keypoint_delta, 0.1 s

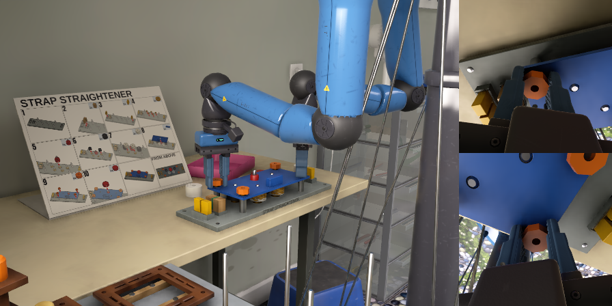R 189 349 1244, 0 100 0, 13 0 99, 27. L -30 349 1147, 0 100 0, 94 0 35, 27. Base. Camera 404, 0 24 97, 100 0 0

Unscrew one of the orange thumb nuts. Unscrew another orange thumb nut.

R501499500513501528487501473 L501499499469501499531501501 B500500500
